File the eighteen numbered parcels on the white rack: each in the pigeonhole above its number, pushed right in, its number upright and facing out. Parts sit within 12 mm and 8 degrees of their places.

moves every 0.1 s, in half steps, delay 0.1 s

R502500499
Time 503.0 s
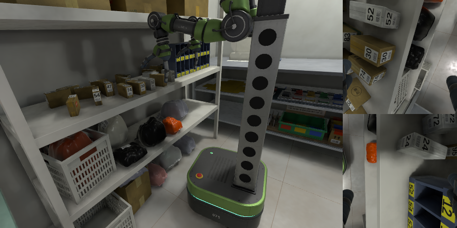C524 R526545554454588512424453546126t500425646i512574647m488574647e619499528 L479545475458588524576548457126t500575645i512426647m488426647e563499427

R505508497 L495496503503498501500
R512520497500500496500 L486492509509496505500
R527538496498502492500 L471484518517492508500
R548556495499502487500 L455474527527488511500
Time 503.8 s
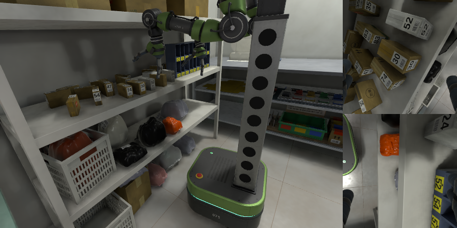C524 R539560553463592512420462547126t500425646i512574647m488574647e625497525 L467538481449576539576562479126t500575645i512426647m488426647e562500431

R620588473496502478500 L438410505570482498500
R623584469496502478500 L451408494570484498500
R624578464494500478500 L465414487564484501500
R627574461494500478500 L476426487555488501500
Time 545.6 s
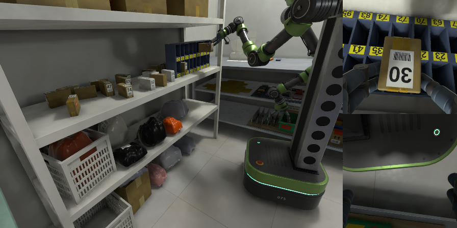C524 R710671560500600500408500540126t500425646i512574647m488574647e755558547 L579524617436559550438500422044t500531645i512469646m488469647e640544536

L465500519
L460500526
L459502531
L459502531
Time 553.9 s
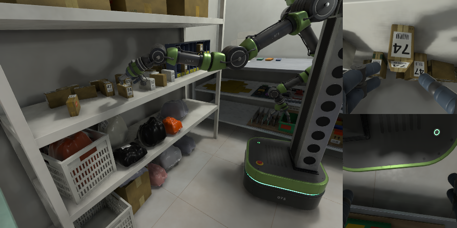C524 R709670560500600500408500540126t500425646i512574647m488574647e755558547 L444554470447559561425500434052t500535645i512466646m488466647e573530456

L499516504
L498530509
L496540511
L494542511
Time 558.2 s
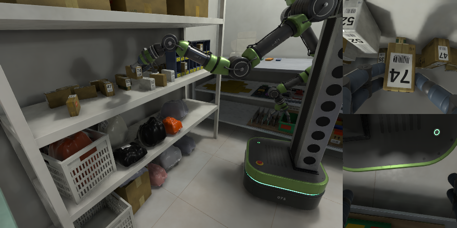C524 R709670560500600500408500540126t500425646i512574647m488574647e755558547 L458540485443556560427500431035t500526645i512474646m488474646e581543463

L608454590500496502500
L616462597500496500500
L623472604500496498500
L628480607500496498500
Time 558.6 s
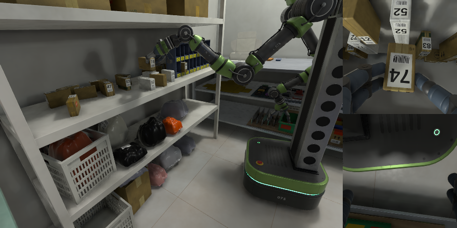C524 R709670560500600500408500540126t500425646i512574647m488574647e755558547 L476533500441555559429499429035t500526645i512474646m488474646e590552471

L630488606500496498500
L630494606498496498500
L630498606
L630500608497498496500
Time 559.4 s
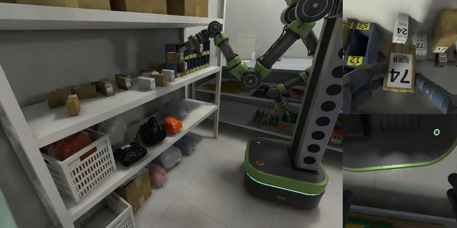C524 R709670560500600500408500540126t500425646i512574647m488574647e755558547 L519532535439557554433500425035t500526645i512474646m488474646e611564488

L620520600
L619520602497498496500
L614522599499498496500
L605520597
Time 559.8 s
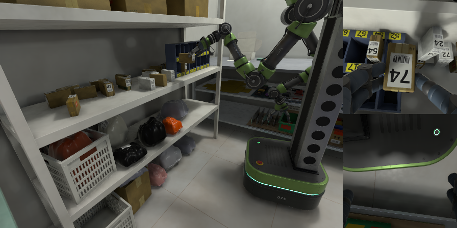C524 R709670560500600500408500540126t500425646i512574647m488574647e755558547 L539535552439559553434500424035t500526645i512474646m488474646e622567495

L599522596500500498500
L596524601500500498500
L600528608500498498500
L601528616
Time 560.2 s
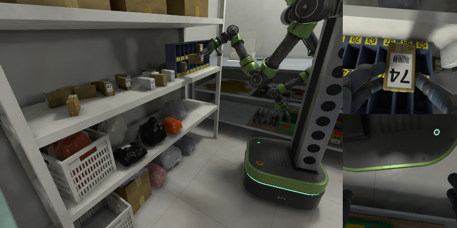C524 R709670560500600500408500540126t500425646i512574647m488574647e755558547 L556539569439560552435500424035t500526645i512474646m488474646e631567501

L602530622500498500500
L599532627
L598532629500498500500
L594532630
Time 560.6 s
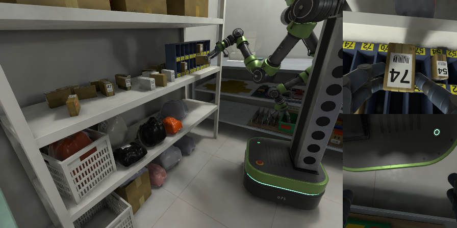C524 R710670560500600500408500540126t500425646i512574647m488574647e755558547 L570544587439560551436500423035t500526645i512474646m488474646e638565510

L588532631502498502500
L580530631
L562526622
L544520605502500502500
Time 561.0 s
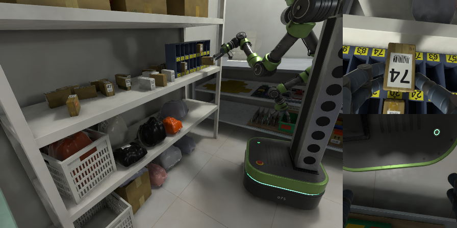C524 R710671560500600500408500540126t500425646i512574647m488574647e755558547 L587550613437559550438500422035t500526645i512474646m488474646e645558522

L523514581
L509510555
L502504530
L500502512500500500500
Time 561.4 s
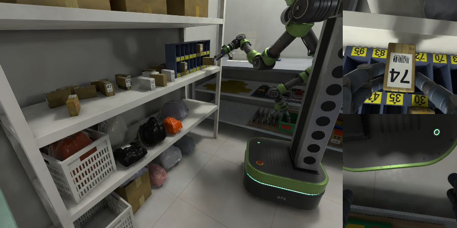C524 R710671560500600500408500540126t500425646i512574647m488574647e755558547 L591553627436559550438500422035t500526645i512474646m488474646e647550531

L500498502
hold
hold
hold
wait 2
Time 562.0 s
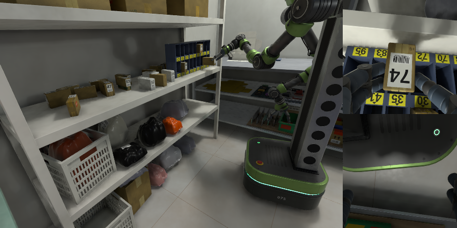C524 R710670560500600500408500540126t500425646i512574647m488574647e755558547 L591553628436559550438500422035t500526645i512474646m488474646e647548533

L499500494
hold
hold
L499498496
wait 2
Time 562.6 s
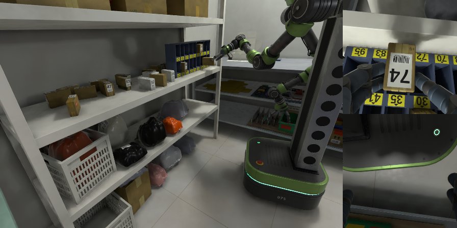C524 R710671560500600500408500540126t500425646i512574647m488574647e755558547 L591553627436559550438500422035t500526645i512474646m488474646e647549532

L489500504
L476502513
L464502524
L461502528
L457502531
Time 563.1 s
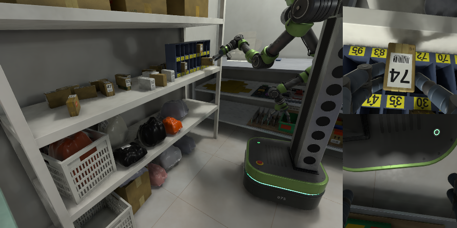C524 R710670560500600500408500540126t500425646i512574647m488574647e755558547 L587554629436559550438499422035t500526645i512474646m488474646e645547534

L455504532
L454504534
L456504535
L459502531
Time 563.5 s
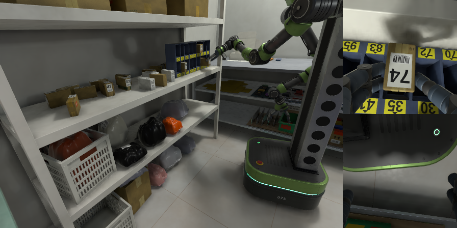C524 R710671560500600500408500540126t500425646i512574647m488574647e755558547 L580555635436559550438499422035t500526645i512474646m488474646e641541538

L466500525
L478500515
hold
hold
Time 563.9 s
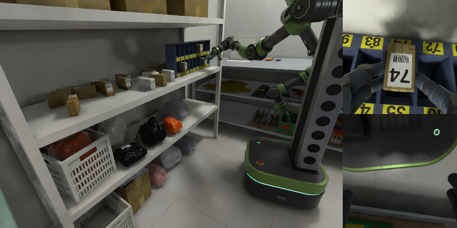C524 R710671560500600500408500540126t500425646i512574647m488574647e755558547 L574556640436559550438499422035t500526645i512474646m488474646e638534542

hold
Lt500492498i500506499m500507499
Lt500497500i500502500m500502500
Lt500501500i500499500m500499500
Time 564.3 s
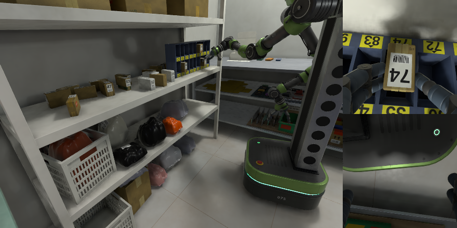C524 R710671560500600500408500540126t500425646i512574647m488574647e755558547 L573556640436559550438500422035t500526645i512473646m488474647e638534543

Lt500502500i500498500m500498500
Lt500503500i500497500m500497500
Lt500503500i500497500m500497500
Li500498500m500498500
Lt500502500
L503498495t500502500
L517498484
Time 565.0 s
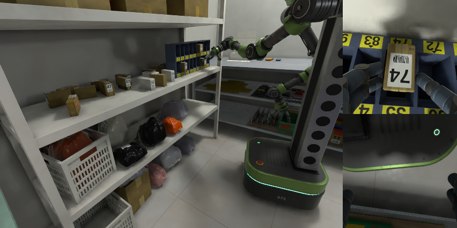C524 R710671560500600500408500540126t500425646i512574647m488574647e755558547 L573556640436559550438500422043t500530646i512470647m488470647e638534543

L531498473
L542498465
L539498463
L519504462500498500500
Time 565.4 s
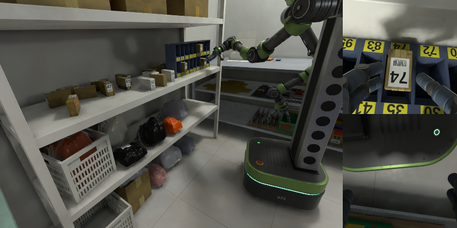C524 R710671560500600500408500540126t500425646i512574647m488574647e755558547 L578556637437559550438500422045t500531646i512470647m488470647e640539540

L494510462
L476512470500496500500
L470510482
L471506498
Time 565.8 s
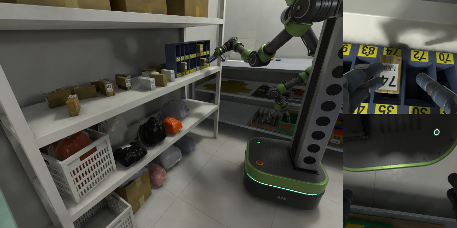C524 R710670560500600500408500540126t500425646i512574647m488574647e755558547 L577557631436559549439500421045t500531646i512470647m488470647e641544535

L473502508
L482498510
hold
hold
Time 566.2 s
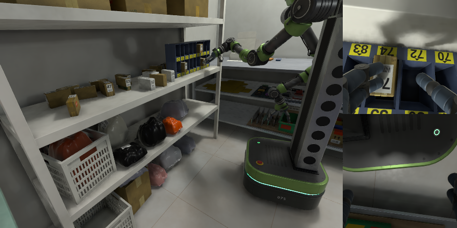C524 R710671560500600500408500540126t500425646i512574647m488574647e755558547 L574558632436559549439499421044t500531646i512470647m488471646e639543536

hold
L508498490t500504500i500496500m500494500
L518498480504498499500t500509500i500491500m500487500
L525498464507496496500t500509500i500491500m500487500
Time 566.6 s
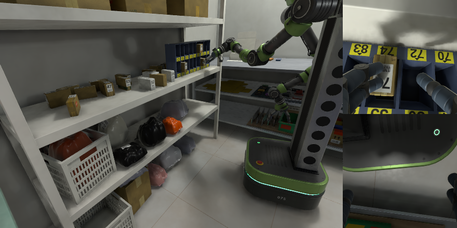C524 R710670560500600500408500540126t500425646i512574647m488574647e755558547 L574558632436559549439499421045t500532646i512469647m488470646e639543536

L524496448514494491500m500493500
L513494426525490485500m500499500
L503494404534486479500
L490492380541484473500
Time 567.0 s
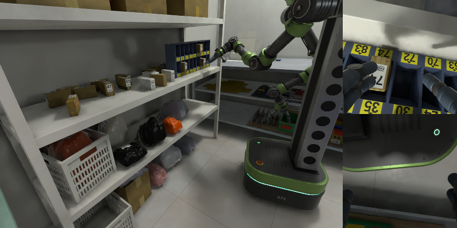C524 R710671560500600500408500540126t500425646i512574647m488574647e755558547 L578558623437558552442511419063t500541646i512461647m488459646e640550530

L478490362547482470500
L467486349551482469500
L458486343553480469500
L454484342551480469500
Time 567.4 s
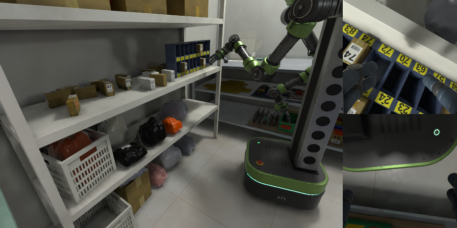C524 R709670560500600500408500540126t500425646i512574647m488574647e755558547 L575556603441553560453538420063t500541646i512461647m488460647e639563513

L450484343551480471500
L448484345549482472500
L446484346550482474500
L446482346548480474500
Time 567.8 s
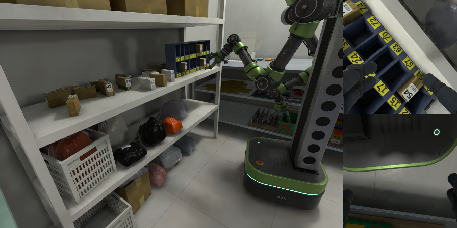C524 R710670560500600500408500540126t500425646i512574647m488574647e755558547 L565553574442543569473570434063t500541646i512461647m488460647e637572494

L448482345548480474500
L450482347548478474500
L450482347548478474500
L452482346548478476500
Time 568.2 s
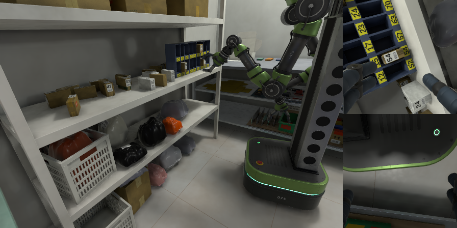C524 R709670560500600500408500540126t500425646i512574647m488574647e755558547 L557551551440533573490587452063t500541646i512461647m488460647e639576478

L455482348549478478500
L460482353547476478500
L466482362543476481500
L472484381537480482500
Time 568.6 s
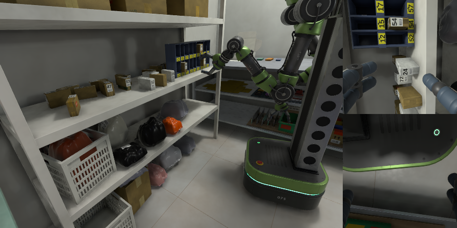C524 R709670560500600500408500540126t500425646i512574647m488574647e755558547 L549547526434521572507597478063t500541646i512461647m488460647e643578468

L478486402530482488500
L486488429523488491500
L490492451515490495500
L496494472
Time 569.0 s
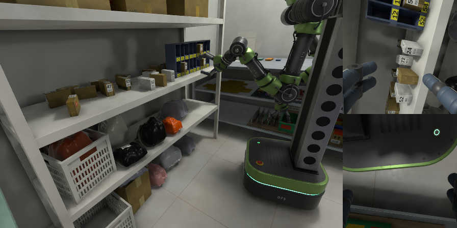C524 R710670560500600500408500540126t500425646i512574647m488574647e755558547 L545545507428513568518598500063t500541646i512461647m488460647e645578465

hold
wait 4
L500500502
L501500504
hold
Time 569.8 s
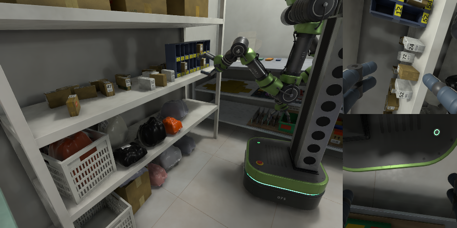C524 R709670560500600500408500540126t500425646i512574647m488574647e755558547 L544544504427512567518598502063t500541646i512461647m488460647e645578464

hold
hold
B500500499
B502504492
B507511479
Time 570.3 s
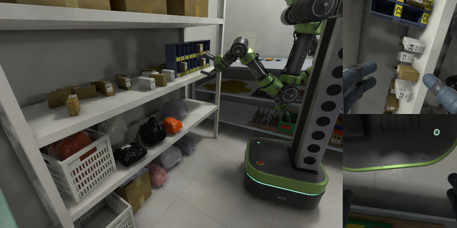C524 R710670560500600500408500540126t500425646i512574647m488574647e755558547 L544544505427512567518598502063t500541646i512461647m488460647e645578464

B512519464
B517526450
B521531438
B525535429
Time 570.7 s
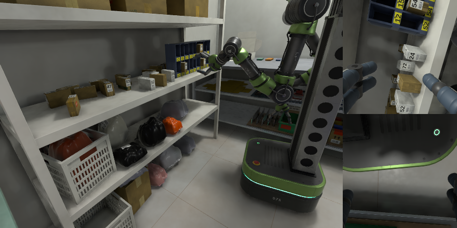C524 R708671554500600500412500548126t500425646i512574647m488574647e752558537 L539544514433512574518598500063t500541646i512461647m488460647e635578465

B527537425
B527538423
B526537425
B524534430
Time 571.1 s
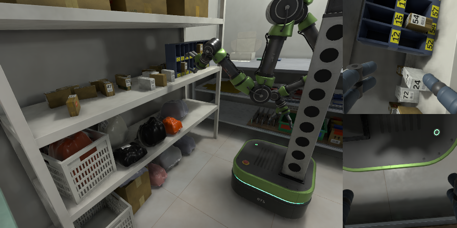C524 R702670543500600500422500563126t500425646i512574647m488574647e741558516 L528544534448512584518598497063t500541646i512461647m488460647e612578469

B520530440
B516524451
B511518465
L506498501500500500500 B507510480
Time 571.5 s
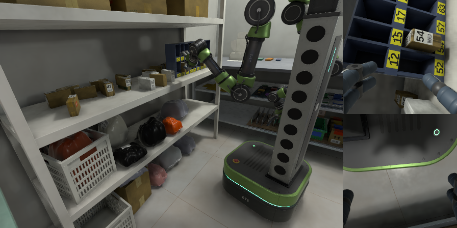C524 R694670532500600500437500578126t500425646i512574647m488574647e728558500 L522545559466512593517598494063t500541646i512461647m488460647e593578477

hold
hold
hold
hold
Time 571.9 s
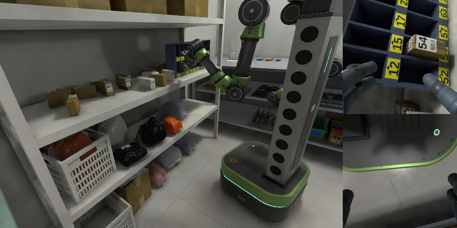C524 R692670531500600500440500580126t500425646i512574647m488574647e726558497 L521545564469512594517598493063t500541646i512461647m488460647e590578479

hold
hold
hold
hold
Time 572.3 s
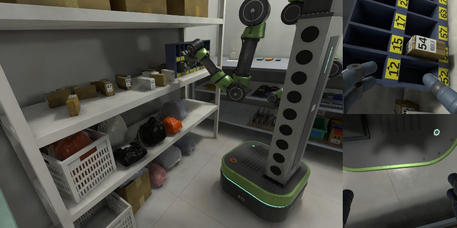C524 R693670531500600500440500580126t500425646i512574647m488574647e726558497 L522544564469512594517598493063t500541646i512461647m488460647e590578479

L491496492502496496500
L477494480505494493500
L456488464508488485500
L437484449513482481500
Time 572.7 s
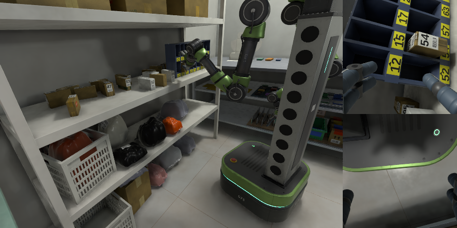C524 R693670531500600500440500580126t500425646i512574647m488574647e726558497 L519544562468512594520598495063t500541646i512461647m488460647e589578479

L417480434516476473500
L402478423519472470500
L394480417519470467500
L390484415519470467500
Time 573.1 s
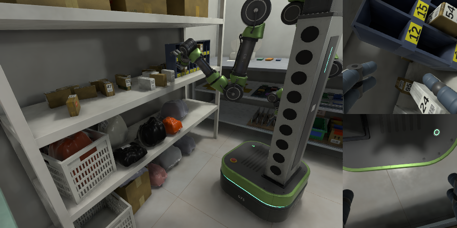C524 R693670531500600500440500580126t500425646i512574647m488574647e726558497 L505541551457509590535594507063t500541646i512461647m488460647e584577479

L387490412520468465500
L382492409520468465500
L379496409520468465500
L378498407520470465500
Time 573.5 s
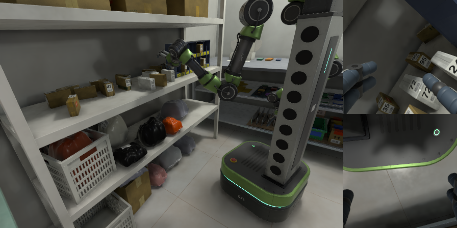C524 R693670531500600500440500580126t500425646i512574647m488574647e726558497 L485539536443509582550583525063t500541646i512461647m488460647e574575478

L378502407518470463500
L379504406515472463500
L378508405514472461500
L378510405513472460500
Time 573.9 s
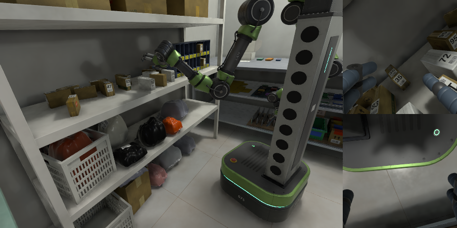C524 R693670531500600500440500580126t500425646i512574647m488574647e726558497 L464540520433515573561567542063t500541646i512461647m488460647e562571474

L377510403513472460500
L378512405512474458500
L378514405513474457500
L378518407512474455500
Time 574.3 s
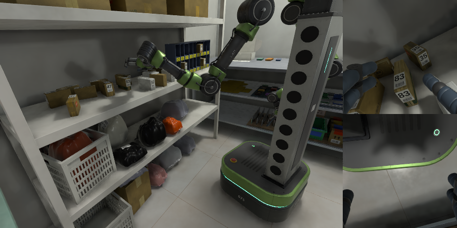C524 R693670531500600500440500580126t500425646i512574647m488574647e726558497 L445542505428525565567551555063t500541646i512461647m488460647e547563468

L381522415510474454500
L391526425509474455500
L406528444509476461500
L425530462507480468500
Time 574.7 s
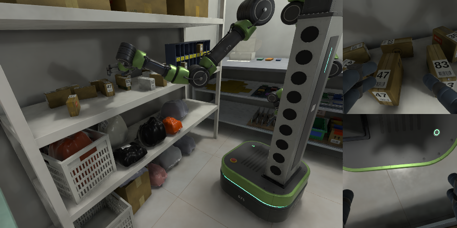C524 R693670531500600500440500580126t500425646i512574647m488574647e726558497 L423547489428542556568525569063t500541646i512461647m488460647e532550462

L448528479505486475500
L467522489503490482500
L483512496
L493504498500496497500
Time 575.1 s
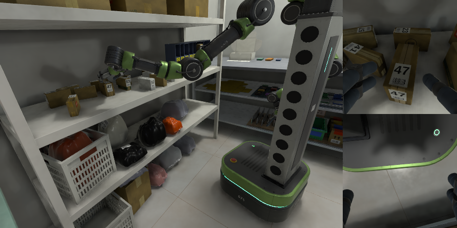C524 R693670531500600500440500580126t500425646i512574647m488574647e725558497 L413552485431551551565513575063t500541646i512461647m488460647e523540459

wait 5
L503496500
hold
hold
L503496500
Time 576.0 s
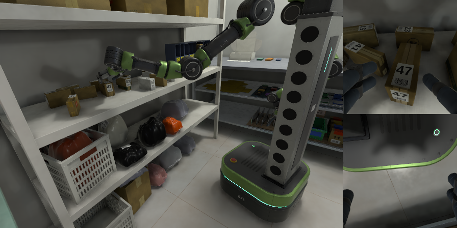C524 R693670531500600500440500580126t500425646i512574647m488574647e725558497 L413552485431551551564513575063t500541646i512461647m488460647e523539459

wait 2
L501510504
L498524507
L496538511
L494544511
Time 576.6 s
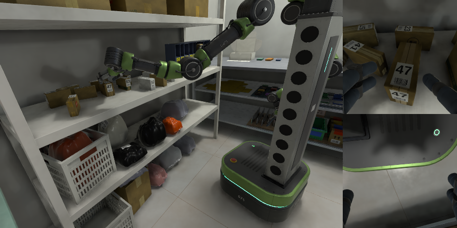C524 R693670531500600500440500580126t500425646i512574647m488574647e725558497 L413554485431551551565513575063t500541646i512461647m488460647e523540460

L495542510
L497534508
L500520506
hold
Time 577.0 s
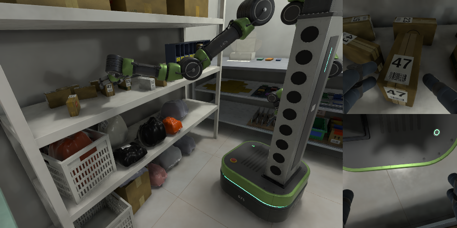C524 R693670531500600500440500580126t500425646i512574647m488574647e725558497 L411561487431551551565513575063t500541646i512461647m488460647e523540460

hold
hold
L502498499
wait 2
Lt500495500i500505500m500505500
hold
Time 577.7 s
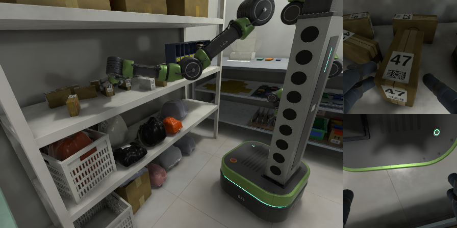C524 R693670531500600500440500580126t500425646i512574647m488574647e725558497 L411563487431551551565513575063t500541646i512461647m488460647e523540461

Lt500495500i500505500m500505500
Lt500495500i500505500m500505500
Lt500495500i500505500m500505500
Lt500495500i500505500m500505500
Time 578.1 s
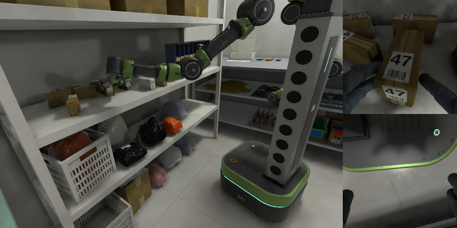C524 R693670531500600500440500580126t500425646i512574647m488574647e725558497 L411563487431551551564513575052t500535646i512466647m488466647e523540461

Lt500495500i500505500m500505500
Lt500499500i500501500m500501500
Lt500494498i500505499m500504499
Lt500488497i500509498m500508498
Lt500485496i500511497m500510498
Lm500510498
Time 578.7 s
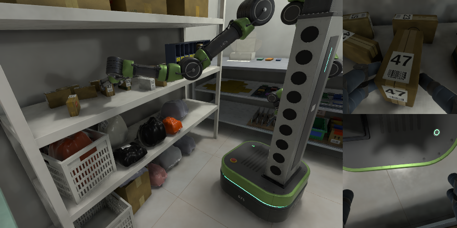C524 R693670531500600500440500580126t500425646i512574647m488574647e725558497 L411563487431551551564513575046t500532645i512469647m488469646e523540461

Li500511498m500511498
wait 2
L503480500
L504462502500498500500
L511440506498494501500
L522428513500488503500
